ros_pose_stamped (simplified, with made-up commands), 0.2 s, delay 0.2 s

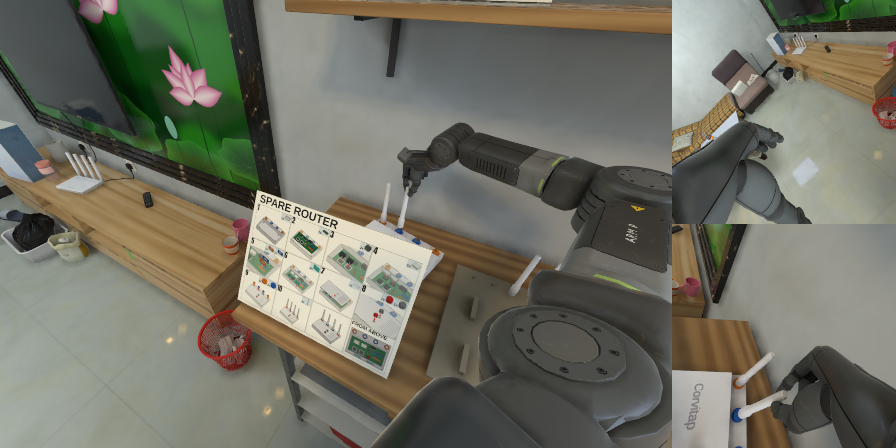R 442 -644 193, 3 -2 -100, 90 -43 3, 1, tips 15 34 124, 16 56 125, 7 45 63, -10 43 56, -22 42 51. L 295 417 426, 0 0 -100, -98 -17 0, 96, tips 15 12 123, 21 -106 124, 4 -106 125, -13 -107 122, -28 -104 102. Base. Head -39 40. Camera 66 -55 640, 58 -48 -66, -63 -77 1
right_pose: {position: {x: 0.4419, y: -0.6441, z: 0.1929}, orientation: {x: 0.846, y: 0.533, z: 0.006, w: 0.015}}
right_gripper: {position: 0.0010}
right_thumb: {thumb_x: 0.0155, thumb_y: 0.0342, thumb_z: 0.1240}
right_index: {index_x: 0.0161, index_y: 0.0559, index_z: 0.1254}
right_middle: {middle_x: 0.0066, middle_y: 0.0446, middle_z: 0.0630}
right_ring: {ring_x: -0.0101, ring_y: 0.0433, ring_z: 0.0555}
right_little: {little_x: -0.0221, little_y: 0.0422, little_z: 0.0505}
left_pose: {position: {x: 0.2954, y: 0.4171, z: 0.4257}, orientation: {x: -0.766, y: 0.643, z: -0.002, w: 0.000}}
left_gripper: {position: 0.0960}
left_thumb: {thumb_x: 0.0151, thumb_y: 0.0120, thumb_z: 0.1231}
left_index: {index_x: 0.0211, index_y: -0.1057, index_z: 0.1242}
left_middle: {middle_x: 0.0040, middle_y: -0.1062, middle_z: 0.1253}
left_ring: {ring_x: -0.0125, ring_y: -0.1069, ring_z: 0.1215}
left_little: {little_x: -0.0281, little_y: -0.1044, little_z: 0.1022}
base: {forward: 0.0000, left: 0.0000, turn_left: 0.000}
head: {pan: -0.686, tilt: 0.700}

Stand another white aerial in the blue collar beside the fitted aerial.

right_pose: {position: {x: 0.4418, y: -0.6430, z: 0.1895}, orientation: {x: 0.846, y: 0.533, z: 0.006, w: 0.015}}
right_gripper: {position: 0.0000}
right_thumb: {thumb_x: 0.0171, thumb_y: 0.0453, thumb_z: 0.1208}
right_index: {index_x: 0.0183, index_y: 0.0452, index_z: 0.1217}
right_middle: {middle_x: 0.0066, middle_y: 0.0446, middle_z: 0.0629}
right_ring: {ring_x: -0.0104, ring_y: 0.0427, ring_z: 0.0558}
right_little: {little_x: -0.0217, little_y: 0.0422, little_z: 0.0504}
left_pose: {position: {x: 0.2953, y: 0.4171, z: 0.4257}, orientation: {x: -0.766, y: 0.643, z: -0.002, w: 0.000}}
base: {forward: -0.0001, left: -0.0001, turn_left: 0.000}
